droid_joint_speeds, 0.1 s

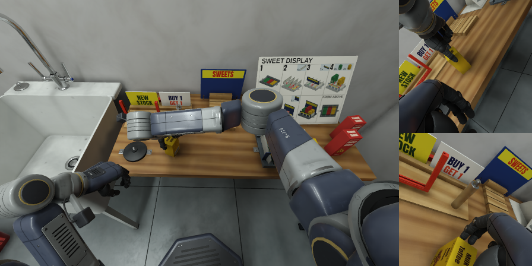R joints -4 79 -94 76 47 -99 113, 507 42 86, 0 0 -100, 84 -54 0, 61, tips 15 8 125, 24 83 125, 7 84 125, -10 40 66, -22 39 59. L joints 27 3 -4 134 36 -113 -42, 332 201 101, 0 0 -100, -77 64 0, 14, tips 15 -32 124, 24 -61 126, 7 -60 125, -10 -40 66, -22 -40 59. Torso joints 539. Base. Camera 108 -11 614, 61 -10 -78, -16 -99 0

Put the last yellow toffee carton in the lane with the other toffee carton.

[0.00, -0.10, -0.05, -0.05, -0.08, 0.08, 0.02, 0.45, 0.000, 0.018, 0.000, 0.000, -0.013, 0.000, 0.000, -0.013, 0.000, 0.000, 0.000, 0.000, 0.000, 0.000, 0.000, 0.00, 0.00, 0.00, 0.00, 0.00, 0.00, 0.00, 0.86, 0.000, 0.000, 0.000, 0.000, 0.000, 0.000, 0.000, 0.000, 0.000, 0.000, 0.000, 0.000, 0.000, 0.000, 0.000, 0.000, 0.000, 0.000, 0.00]
